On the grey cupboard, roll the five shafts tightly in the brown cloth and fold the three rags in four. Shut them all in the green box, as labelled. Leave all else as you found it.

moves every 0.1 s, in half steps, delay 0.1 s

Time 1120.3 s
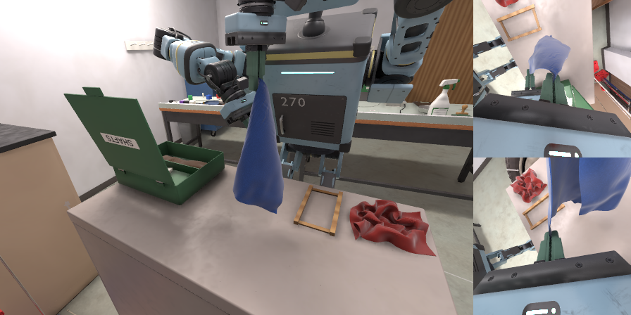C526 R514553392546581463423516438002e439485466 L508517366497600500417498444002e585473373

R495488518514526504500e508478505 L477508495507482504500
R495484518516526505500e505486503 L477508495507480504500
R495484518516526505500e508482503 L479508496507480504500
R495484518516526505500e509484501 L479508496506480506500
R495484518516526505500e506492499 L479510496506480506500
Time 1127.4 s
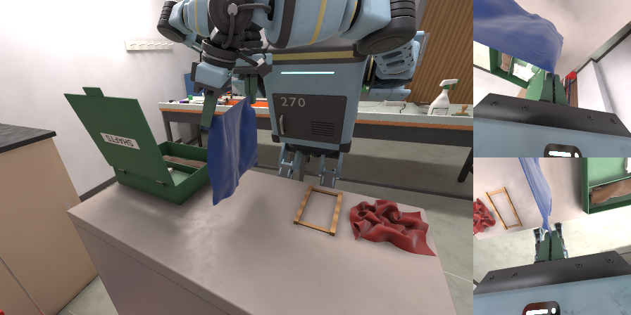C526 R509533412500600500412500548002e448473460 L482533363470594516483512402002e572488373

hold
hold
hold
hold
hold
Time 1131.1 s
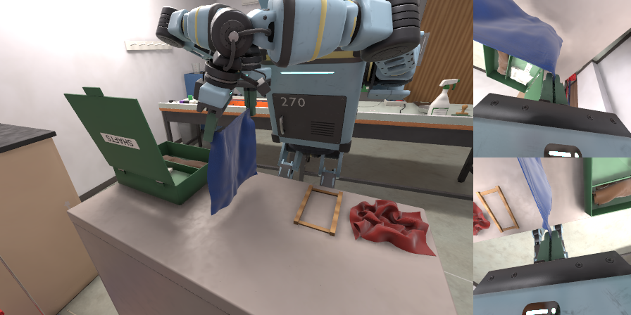C526 R508542412500600501412500548002e447477457 L482542363470594516483511402002e574492370

R515512491 L515510491
R517512492 L517510492
R517512492 L518512490
R518512490 L518512490
R518512490e516494482 L518512490
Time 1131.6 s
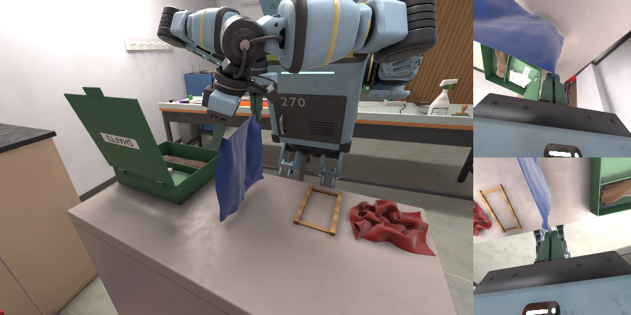C526 R513545409500600501412500548002e451478451 L487546360470594516483511402002e580493366

R518512490 L518514490
R521514489 L519516488e518498490
R521518489 L519518488
R521520489 L519518488
R521520489 L522520488
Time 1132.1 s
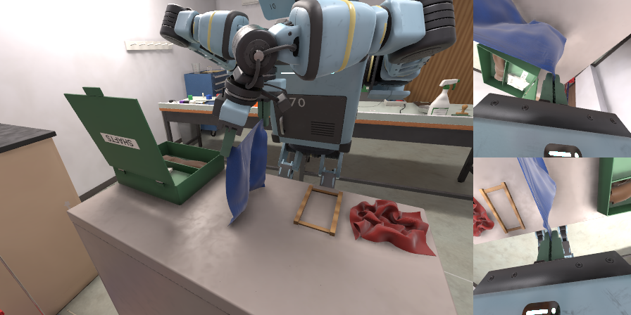C526 R518549407500600501412500548002e454478446 L492550358470594516483511402002e584493364

R522520488 L522520488
R522522488 L522520488
R521522489 L521522489
R521520489 L521522489
R521520489 L521522489
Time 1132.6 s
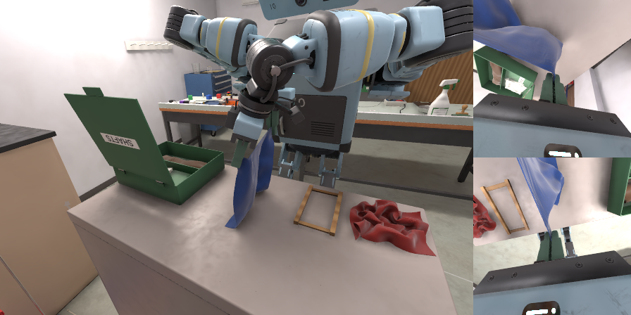C526 R524555403500600501412500548002e459480439 L498555355470594516483511402002e589495360

R520522491 L519522488
R518524490 L519524488
R518524490 L519524488
R520524491 L518524490
R518524490e518504483 L518522490
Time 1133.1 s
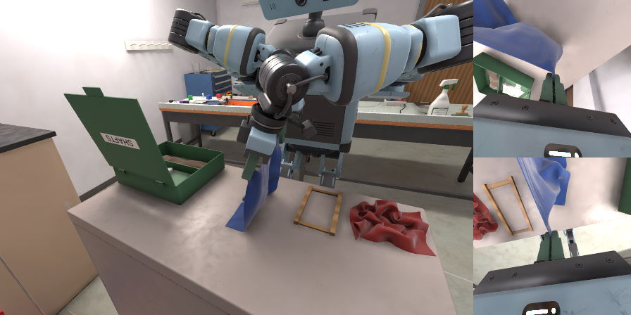C526 R529561401500600501412500548002e464483433 L503562352470594516483512402002e594498357

R519524488 L519524488500498500500
R518524490 L519524488
R520524491 L518524490e515504495
R520524491 L518524490
R518524490 L518524490
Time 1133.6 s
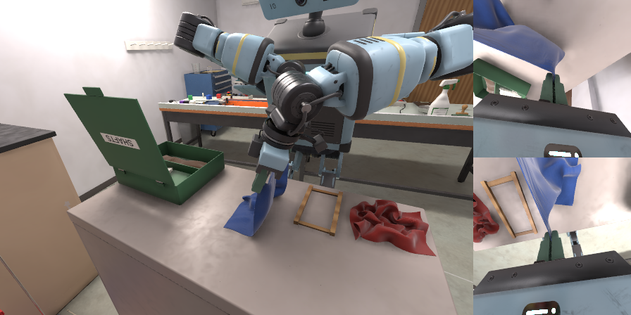C526 R535568397500600501412500548002e470487427 L509569349470594516484511402002e599501355

R518524490 L518524490
R515518491 L515518491
R512514496 L511516493
R509512496 L509512494
R508512495 L508512495
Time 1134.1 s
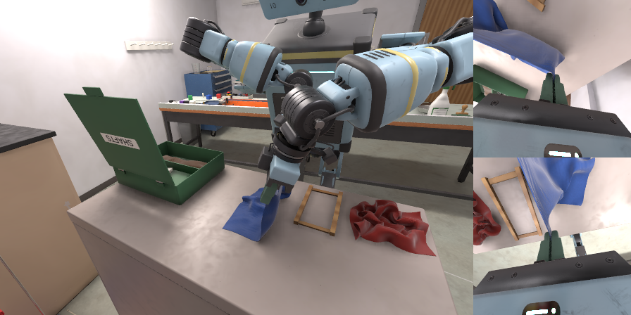C526 R539574395500600501412500548002e474490423 L513575346470594516484512402002e602504354

R509514496 L510512495
R509512496 L509512496
R505506496 L504506498
R501502498 L501502498
hold
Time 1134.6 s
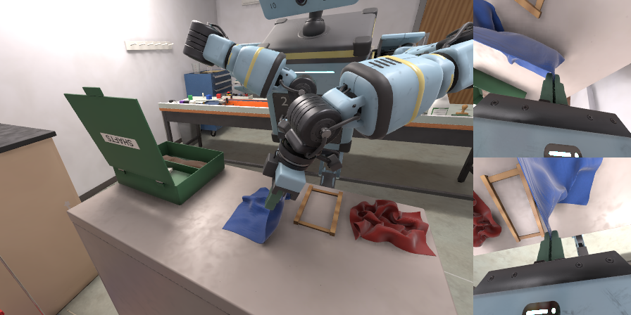C526 R541576394500600501412500548002e476492422 L515577345470594516484512402002e604505353

hold
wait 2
R500496500 L500498500
R499482502501498498500 L497482501
R499466502504498498500 L497464501
R496458502504500498500 L497456501
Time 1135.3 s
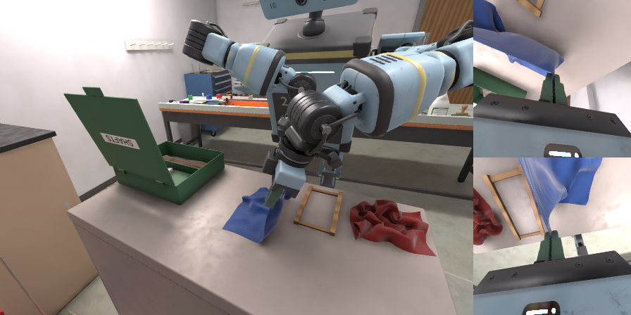C526 R541573394501600502412500547002e475491423 L514573346470594516484511402002e604503353

R497456501504500498500 L497458501e500474504
R497456501507500497500 L497458501e495476504
R499458502507500497500 L497458501501502498500e497478505
R499460502507500497500e495480511 L497460501
R499460502507500497500e496482510 L497460501
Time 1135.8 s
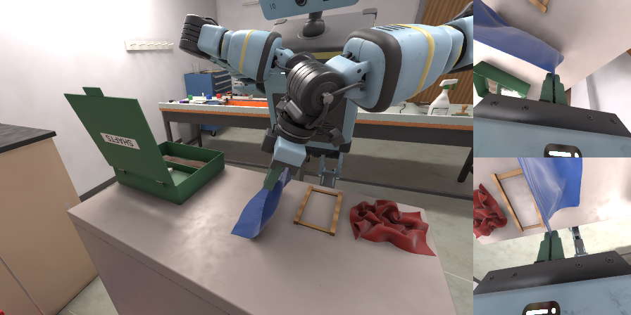C526 R540562395504600506412500547002e472488425 L514563346470594517483512402002e604498354

R500458500505500496500 L498458499
R500462500507500497500 L500462500
R500462500507500497500 L500462500
R500460500507500497500 L500460500
R500460500506502499500 L500460500
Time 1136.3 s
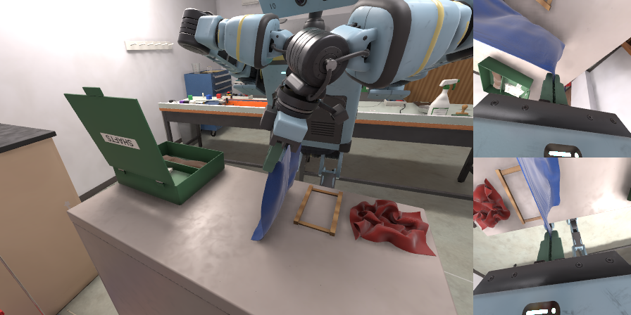C526 R540550395507599513412500547002e471484427 L514550346470594517483512402002e604492356

R499462502506500499500 L500462500
R499462502505500496500 L500462500
R500460500505500496500e500486507 L500460500
R500462500507500497500e504486505 L499460502
R502464501507500497500e505488503 L499464502
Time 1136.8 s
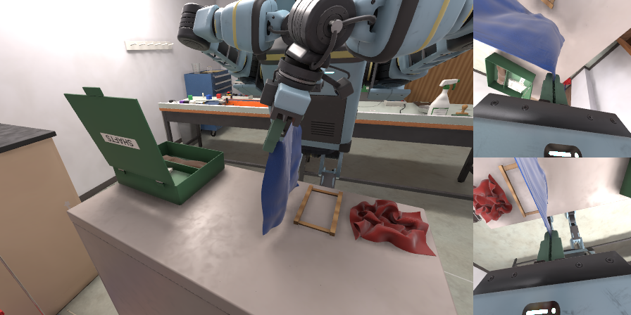C526 R540540395510598517412500547002e471481429 L514541346470594517483512402002e604488357

R500478500 L500478500
hold
R500500500
hold
hold
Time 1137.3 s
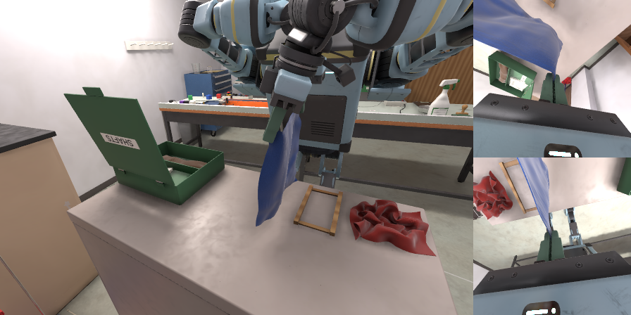C526 R540536395511598519412500547002e472479429 L514537346470594517483512402002e604486358

hold
hold
hold
hold
hold
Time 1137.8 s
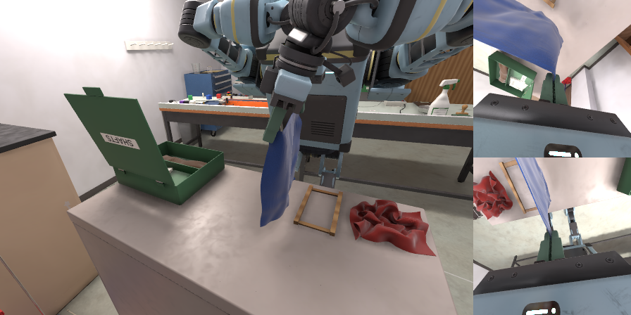C526 R540536395511598519412500547002e472479429 L514537346470594517483512402002e604486358

hold
hold
hold
hold
hold
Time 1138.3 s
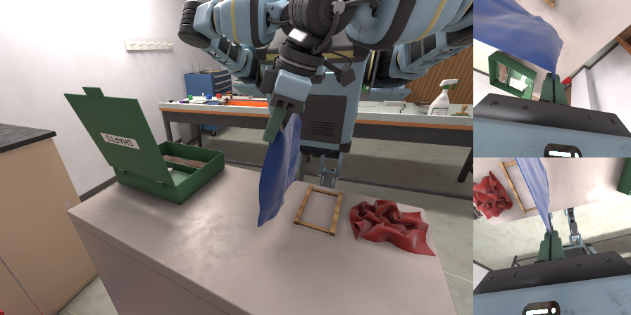C526 R540536395511598519412500547002e472479429 L514537346470594517483512402002e604486358

hold
hold
hold
hold
hold
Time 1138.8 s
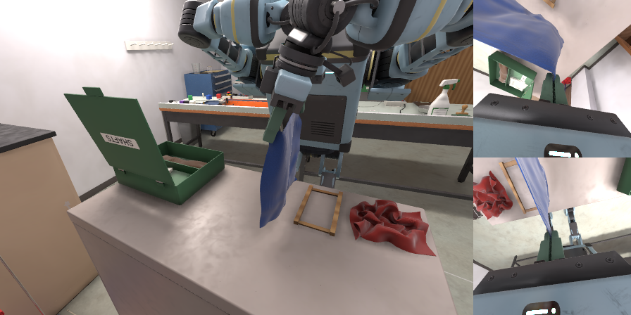C526 R540536395511598519412500547002e472479429 L514537346470594517483512402002e604486358

hold
hold
hold
hold
hold
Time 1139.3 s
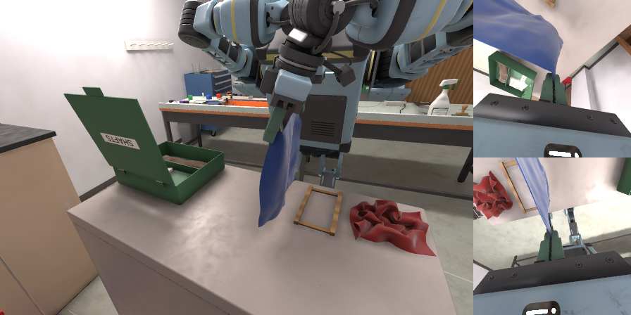C526 R540536395511598519412500547002e472479429 L514537346470594517483512402002e604486358

hold
hold
R498516499 L497514501
R497530501502502501500 L497528501
R496536502 L497536501499498502500
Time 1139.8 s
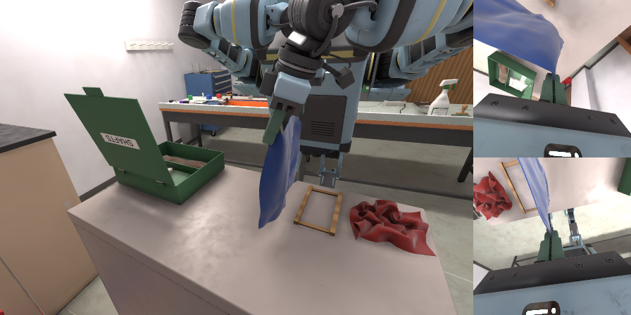C526 R540539395510597520412500547002e471481429 L513540346470594517483512402002e603488357

R497534501500502500500 L497534501
R493528503 L493530503e494508498
R490524505 L490526505e487504501
R489524507 L489522507
R489522507 L489520507
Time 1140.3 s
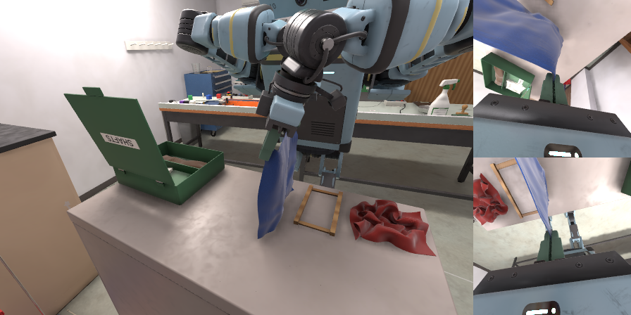C526 R538546396511597520412500548002e470484428 L511547347470594516484511402002e603490357

R486516508 L487518506
R483514508 L483514508
R482512510 L482512510
R482510510 L482510510
R482510510e485498512 L482510510
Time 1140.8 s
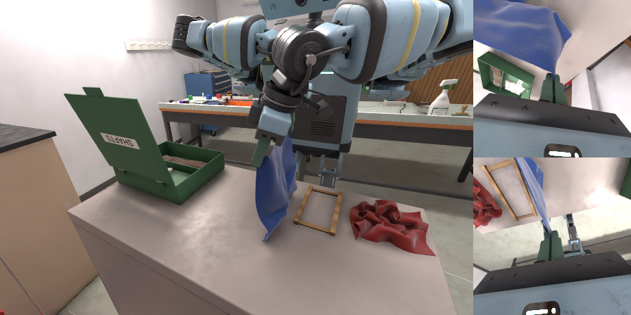C526 R534551398511597520412500548002e465487430 L507551349470594516484511402002e599492357

R482512510 L482512510
R482512510 L482512510
R481514512 L481514512
R481514512 L481512512
R479512511 L479514511
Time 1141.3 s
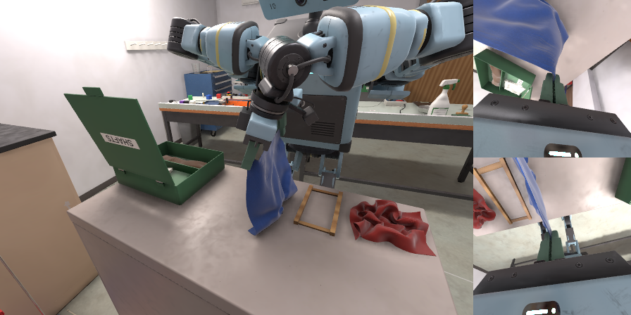C526 R528555402511597520412500548002e460488434 L502555352470594516484512402002e593494359

R479512511 L479514511
R479514511 L479514511
R480514513 L479512511
R480514513 L481514512
R479516511 L481516512
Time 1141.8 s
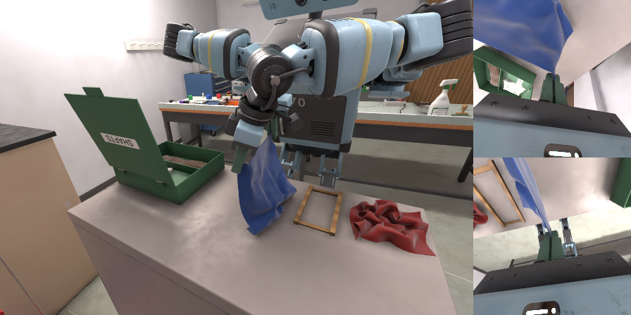C526 R523558404511597520412500548002e456490437 L496559355470594516484511402002e588497360

R482520510 L481520512
R482522510 L480522509
R482522510e488504511 L480522509
R479520511 L482520510
R482520510 L481520512
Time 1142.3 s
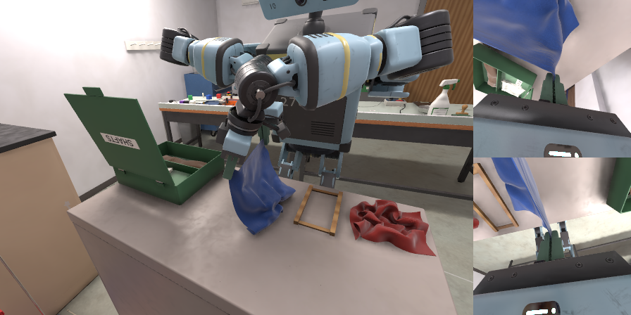C526 R517564408511597520412500548002e451493441 L490565358470594516484512402002e582501362

R482522510 L482522510
R481522512 L482522510e479510511
R481520512 L480520509e475508513
R480520509 L479520511
R482522510 L482522510
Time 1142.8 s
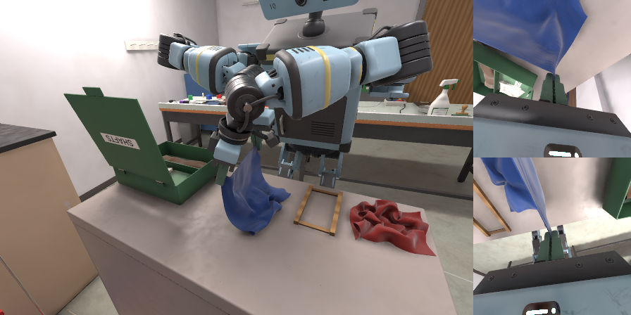C526 R512570410511597520412500548002e447496444 L485571361470594516484511402002e576504365

R482522510 L484522511
R485518509 L486518508
R489512507 L489512507
R491510504 L490512505
R492512505 L491512504
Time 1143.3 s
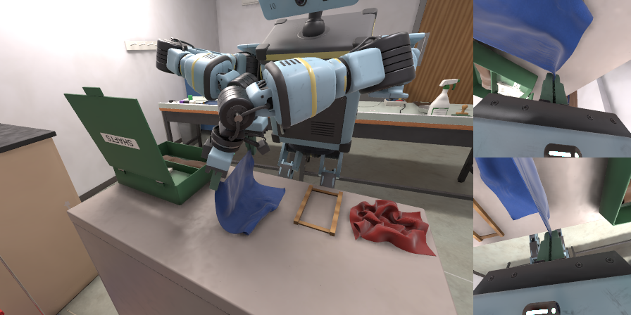C526 R508574412511597520412500548002e444499447 L481575363470594516484511402002e572508368

R491512506 L492512505
R491512506 L492510505
L493506503
L497502501
hold
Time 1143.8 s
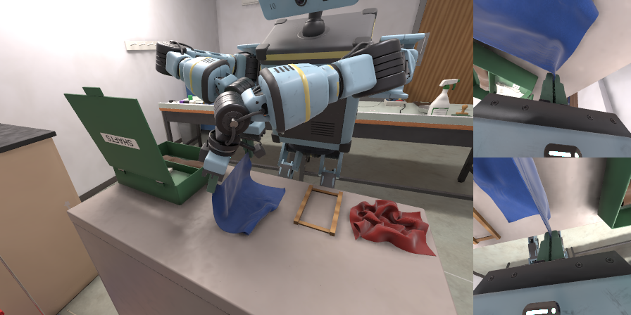C526 R507577414511597520412500548002e443500448 L480577364470594516484511402002e570510369

hold
hold
R502508497 L506508499
R506514494 L509514496500502500500
R509516494500498500500 L510518495
R510516492 L510516495
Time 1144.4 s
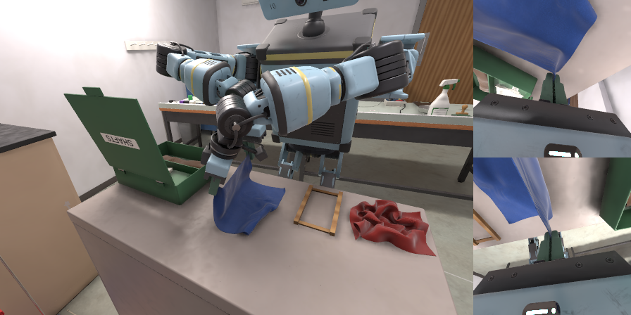C526 R508579413511597520412500548002e444501446 L481580363470594516483511402002e572511368

R511516493e510506485 L513516494
R513516491e510504485 L514516492
R515516491e511506483 L517516492
R515518491e511508483 L517516492
R515516491e514510481 L514516492
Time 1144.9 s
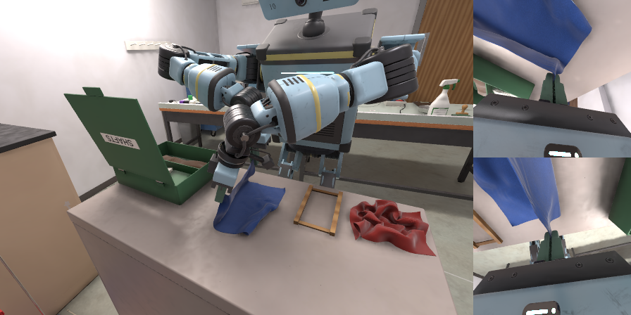C526 R511583411510597520412500547002e447503443 L485584362470594516483511402002e574512366

R515516491e513506482 L514518492501500498500
R515518491 L517518492
R516518489 L516516489
R519518488 L519518488
R519518488 L519518488
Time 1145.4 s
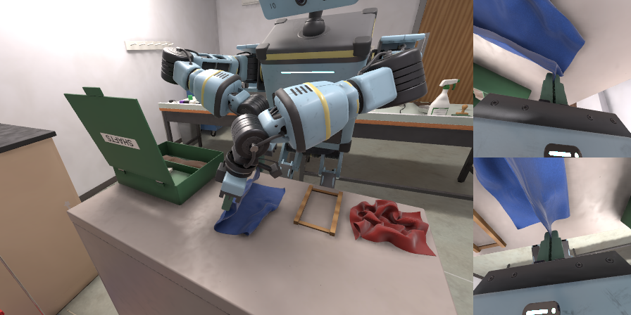C526 R516588407510597520412500547002e451506437 L490589359470594517483512402002e579515363

R518518490 L518518490
R516518489 L518518490
R517516487 L518516490
R519514488 L518516490e514500492
R518514490 L519516488e514498492
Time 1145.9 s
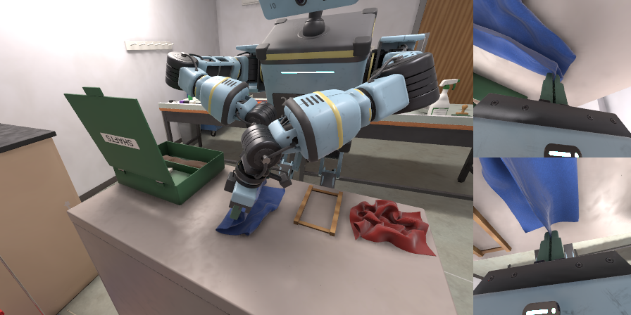C526 R521593404510597520412500547002e456510432 L495594356470594517483512402002e582516361

R516514489 L518514490
R517514487 L518512490
R519516488 L518514490
R515512491 L515512491
R511508493 L511510493
